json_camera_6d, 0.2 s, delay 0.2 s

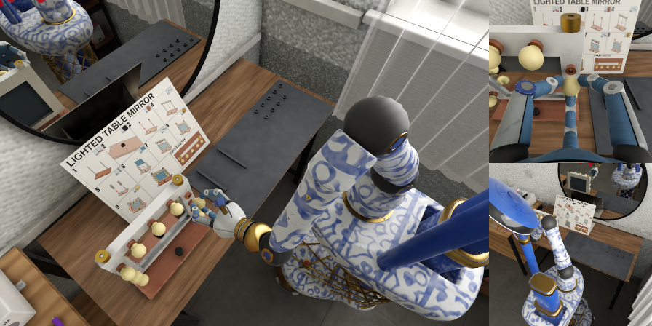R -120 113 745, -76 -30 58, 65 -28 71, 25, tips 0 -20 146, 18 10 146, -17 10 146. Base. Camera 905, 0 -51 -86
{"arm": {"position": [-0.120, 0.113, 0.745], "rotation": [0.048, -0.914, -0.403, 0.651, -0.277, 0.706], "gripper": 0.025, "thumb": [0.000, -0.020, 0.146], "index": [0.018, 0.010, 0.146], "middle": [-0.017, 0.010, 0.146]}, "base": [0.000, 0.000, 0.000]}

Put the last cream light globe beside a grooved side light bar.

{"arm": {"position": [-0.127, 0.109, 0.749], "rotation": [0.052, -0.911, -0.409, 0.649, -0.280, 0.708], "gripper": 0.010, "thumb": [0.000, -0.011, 0.142], "index": [0.006, 0.004, 0.140], "middle": [-0.005, 0.003, 0.140]}, "base": [0.000, 0.000, 0.000]}
